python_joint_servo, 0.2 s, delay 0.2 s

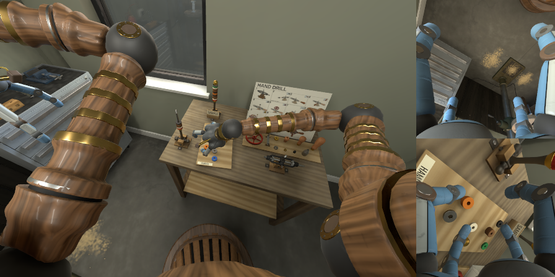R joints 48 81 -111 129 38 -60 112, 623 -50 100, 49 32 -81, 86 -34 38, 102, tips 0 -62 178, 59 0 178, 0 60 178, -59 0 178. L joints -20 103 70 116 -107 -101 -44, 490 532 428, 5 1 -100, -56 -83 -4, 195, tips 0 110 179, 110 0 179, 0 -110 179, -110 0 179. Torso joints 304. Camera 112 -8 762, 61 -6 -79, -10 -99 0
right.servo_j([0.832, 1.410, -1.929, 2.249, 0.661, -1.049, 1.950])
right.gripper.move(0.102)
right.move_thumb(0.000, -0.062, 0.178)
right.move_index(0.059, 0.000, 0.178)
right.move_middle(0.000, 0.060, 0.178)
right.move_ring(-0.059, 0.000, 0.178)
left.servo_j([-0.358, 1.803, 1.229, 2.025, -1.874, -1.764, -0.760])
left.gripper.move(0.195)
left.move_thumb(0.000, 0.110, 0.179)
left.move_index(0.110, 0.000, 0.179)
left.move_middle(0.000, -0.110, 0.179)
left.move_ring(-0.110, 0.000, 0.179)
torso.move(0.304)

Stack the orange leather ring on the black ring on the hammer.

right.servo_j([0.922, 1.406, -2.025, 2.269, 0.545, -0.899, 1.816])
right.gripper.move(0.104)
right.move_thumb(0.000, -0.061, 0.179)
right.move_index(0.063, 0.000, 0.179)
right.move_middle(0.000, 0.062, 0.179)
right.move_ring(-0.061, 0.000, 0.179)
left.servo_j([-0.357, 1.802, 1.229, 2.024, -1.873, -1.764, -0.759])
